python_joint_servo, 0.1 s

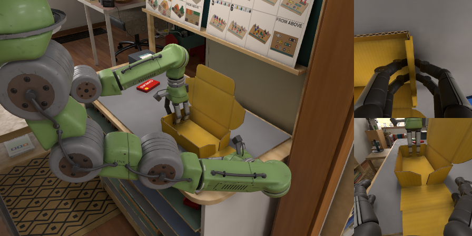R joints 26 12 45 17 111 -130 26, 534 -176 48, 7 93 -36, 100 -8 -1, 126, tips 18 -91 135, 18 91 136, -18 91 135, -18 -91 135. L joints -14 9 50 44 47 -129 -33, 563 72 40, 1 0 -100, 7 100 0, 4, tips 18 8 144, 18 -12 146, -18 -8 145, -18 12 144. Torso joints 670. Base. Camera -8 -737 718, 48 68 -56, 81 -59 -2
right.servo_j([0.452, 0.214, 0.794, 0.304, 1.930, -2.275, 0.449])
right.gripper.move(0.126)
right.move_thumb(0.018, -0.091, 0.135)
right.move_index(0.018, 0.091, 0.136)
right.move_middle(-0.018, 0.091, 0.135)
right.move_ring(-0.018, -0.091, 0.135)
left.servo_j([-0.251, 0.162, 0.877, 0.767, 0.813, -2.257, -0.582])
left.gripper.move(0.004)
left.move_thumb(0.018, 0.008, 0.144)
left.move_index(0.018, -0.012, 0.146)
left.move_middle(-0.018, -0.008, 0.145)
left.move_ring(-0.018, 0.012, 0.144)
torso.move(0.670)
base.move(0.000, 0.000, 0.000)

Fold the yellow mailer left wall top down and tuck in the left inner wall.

right.servo_j([0.402, 0.190, 0.777, 0.336, 1.948, -2.211, 0.421])
right.move_thumb(0.018, -0.091, 0.136)
right.move_index(0.018, 0.090, 0.136)
right.move_ring(-0.018, -0.090, 0.136)
left.servo_j([-0.249, 0.165, 0.871, 0.763, 0.811, -2.257, -0.590])
left.gripper.move(0.000)
left.move_thumb(0.019, 0.000, 0.141)
left.move_index(0.018, 0.006, 0.139)
left.move_middle(-0.018, 0.004, 0.139)
left.move_ring(-0.018, -0.001, 0.139)
torso.move(0.665)
